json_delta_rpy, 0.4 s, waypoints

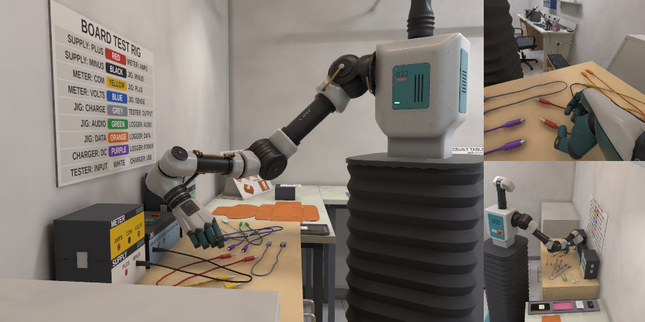R 377 -373 904, -40 17 -90, 38 92 0, 11, tips 17 29 106, 17 65 108, 7 44 74, -10 40 66, -21 39 59. Base. Camera 1122 279 1198, -79 -61 -8, -61 79 -1

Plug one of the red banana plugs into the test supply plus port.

{"arm": {"position": {"x": -23.9, "y": 8.3, "z": -41.3}, "rotation": {"roll": 0.0, "pitch": 0.1, "yaw": -4.0}, "grip": 0.12, "thumb": {"thumb_x": 0.0, "thumb_y": 0.1, "thumb_z": 0.0}, "index": {"index_x": -0.1, "index_y": -0.2, "index_z": 0.0}, "middle": {"middle_x": 0.0, "middle_y": 0.1, "middle_z": 0.2}, "ring": {"ring_x": -0.1, "ring_y": 0.0, "ring_z": 0.1}, "little": {"little_x": 0.5, "little_y": 0.1, "little_z": 0.2}}, "base": {"forward": -0.2, "left": 0.0, "turn_left": 0.0}}
